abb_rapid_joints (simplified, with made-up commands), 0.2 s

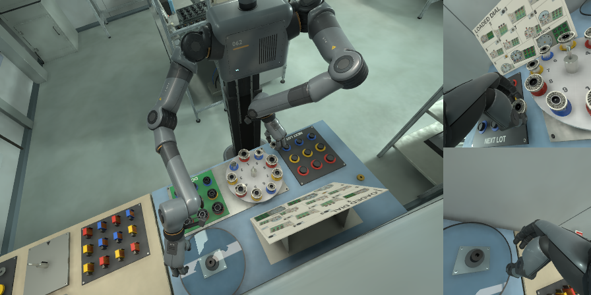R joints 34 49 -33 67 33 -55 47, 696 -451 123, 0 1 -100, 90 -43 -1, 44, tips 16 16 124, 26 77 124, 6 77 125, -13 40 66. L joints 85 18 -113 115 -133 89 -27, 314 27 60, 0 0 -100, -90 -43 0, 31, tips 17 -22 123, 26 -69 124, 6 -69 125, -13 -40 59. Torso joints 848. Base. Camera 829 -240 932, -55 2 -83, 24 96 -14
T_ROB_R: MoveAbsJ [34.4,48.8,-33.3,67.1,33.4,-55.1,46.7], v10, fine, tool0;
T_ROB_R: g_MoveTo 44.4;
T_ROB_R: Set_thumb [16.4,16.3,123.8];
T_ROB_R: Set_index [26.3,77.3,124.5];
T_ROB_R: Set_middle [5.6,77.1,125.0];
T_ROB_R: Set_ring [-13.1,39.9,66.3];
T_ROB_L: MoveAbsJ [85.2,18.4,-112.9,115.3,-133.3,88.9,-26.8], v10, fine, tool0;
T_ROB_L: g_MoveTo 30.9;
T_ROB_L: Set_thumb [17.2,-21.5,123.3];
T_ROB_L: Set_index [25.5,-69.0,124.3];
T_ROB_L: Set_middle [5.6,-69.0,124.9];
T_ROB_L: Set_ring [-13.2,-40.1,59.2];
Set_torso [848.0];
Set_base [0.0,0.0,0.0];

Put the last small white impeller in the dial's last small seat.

T_ROB_R: MoveAbsJ [34.4,48.7,-33.3,67.0,33.3,-55.0,46.8], v10, fine, tool0;
T_ROB_R: g_MoveTo 44.7;
T_ROB_R: Set_thumb [16.4,16.6,123.8];
T_ROB_R: Set_index [25.9,77.5,124.5];
T_ROB_R: Set_middle [5.6,76.9,125.0];
T_ROB_R: Set_ring [-13.3,40.0,65.6];
T_ROB_L: MoveAbsJ [86.1,13.5,-108.6,110.1,-131.5,89.1,-33.0], v300, fine, tool0;
T_ROB_L: g_MoveTo 16.2;
T_ROB_L: Set_thumb [18.2,-34.5,121.3];
T_ROB_L: Set_index [25.5,-64.0,123.3];
T_ROB_L: Set_middle [5.6,-62.0,122.9];
T_ROB_L: Set_ring [-13.2,-41.0,58.0];
